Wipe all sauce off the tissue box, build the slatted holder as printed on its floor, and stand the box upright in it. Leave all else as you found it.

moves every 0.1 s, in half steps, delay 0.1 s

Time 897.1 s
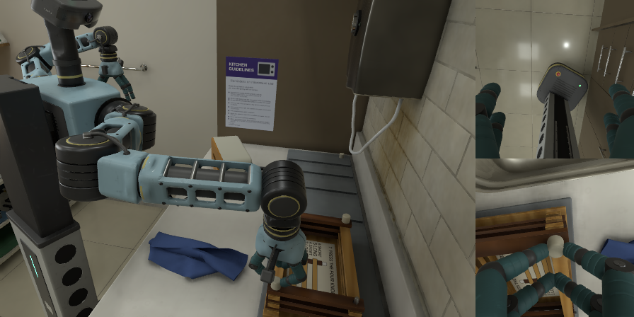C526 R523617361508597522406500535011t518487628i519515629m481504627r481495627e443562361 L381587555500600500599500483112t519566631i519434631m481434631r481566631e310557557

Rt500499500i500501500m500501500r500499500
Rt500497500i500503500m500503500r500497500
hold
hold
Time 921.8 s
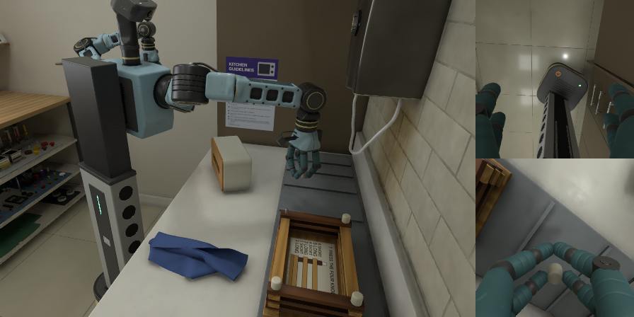C526 R548611447500600500458500591000t518492631i519505631m481515631r481484631e473548442 L398587628500600500598500483112t519566631i519434631m481434631r481566631e327557634

B449476500
B456479500
B465483500
B476488499
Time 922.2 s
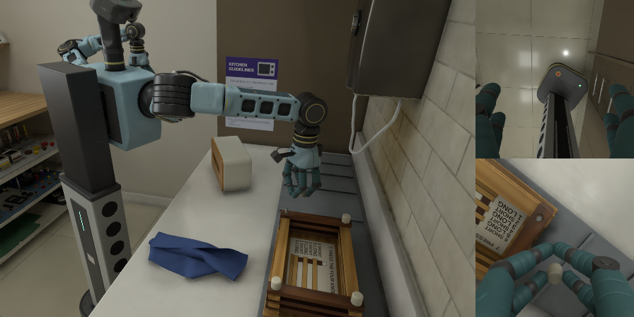C526 R542612423500600500458500591000t518492631i519505631m481515631r481484631e467548419 L393587604500600500598500483112t519566631i519434631m481434631r481566631e321557610

B488494500
hold
hold
hold
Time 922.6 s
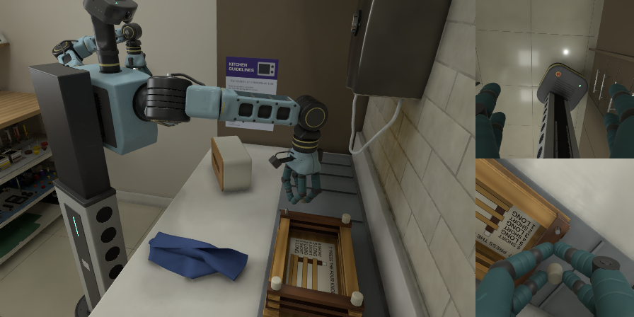C526 R541611419500600500458500591000t518492631i519505631m481515631r481484631e466548411 L392587600500600500598500483112t519566631i519434631m481434631r481566631e320557603

R497500497
hold
hold
hold
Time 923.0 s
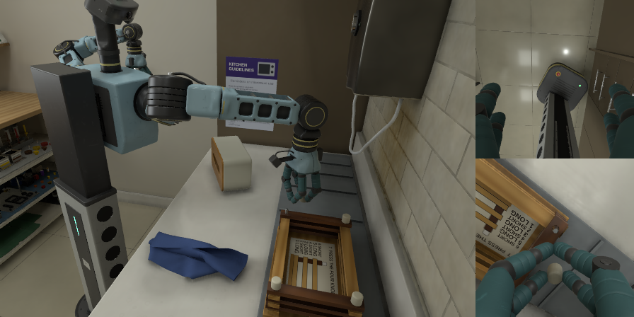C526 R541612419500600500458500591000t518492631i519505631m481515631r481484631e466548411 L392587600500600500598500483112t519566631i519434631m481434631r481566631e320557603

hold
R499498504
R497498507
hold
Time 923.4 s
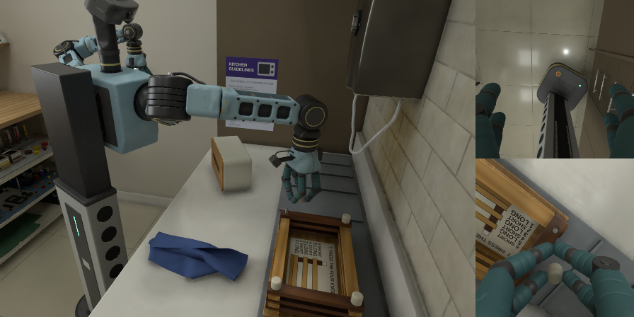C526 R541611420500600500458500591000t518492631i519505631m481515631r481484631e466548411 L392587600500600500598500483112t519566631i519434631m481434631r481566631e320557603

hold
hold
hold
R484500493
R468502486
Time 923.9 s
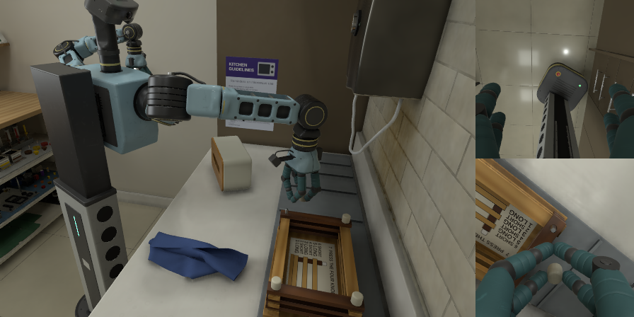C526 R541611420500600500458500591000t518492631i519505631m481515631r481484631e466548411 L392587600500600500598500483112t519566631i519434631m481434631r481566631e320557603

R457504479
R450504478
R452504478
R459508480
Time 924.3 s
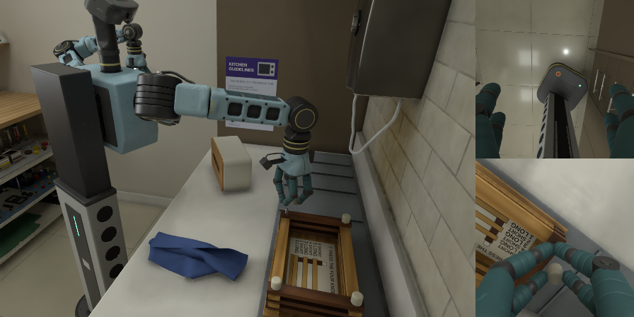C526 R535612417500600500458501591000t518492631i519505631m481515631r481484631e460547410 L392587600500600500598500483112t519566631i519434631m481434631r481566631e320557603

R472514485
R484518493
R493520497
R498518498
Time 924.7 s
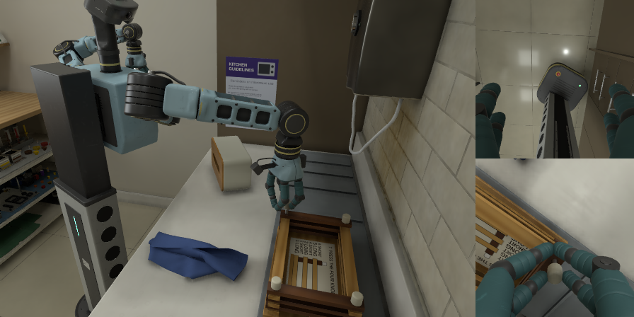C526 R531614415500600500458500591000t518492631i519505631m481515631r481484631e455547410 L392587600500600500598500483112t519566631i519434631m481434631r481566631e320557603

R498514500
hold
R498502500
hold
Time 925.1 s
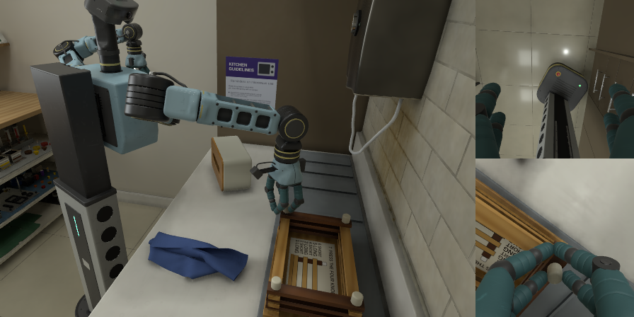C526 R531617415500600500458500591000t518492631i519505631m481515631r481484631e456548410 L392587600500600500598500483112t519566631i519434631m481434631r481566631e320557603

hold
hold
hold
R500500500
hold
